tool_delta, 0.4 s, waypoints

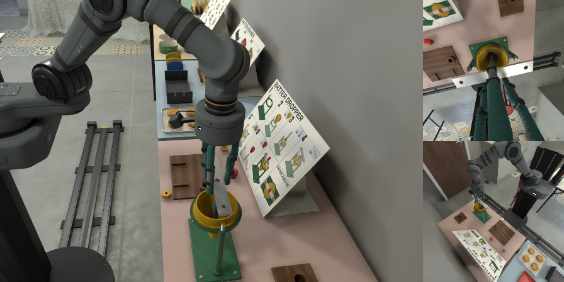R 33 527 549, 0 100 0, 63 0 -78, 43. Base. Camera 1541, 3 60 80, 100 -5 0

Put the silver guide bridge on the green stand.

R501501508499501500491 B500500500
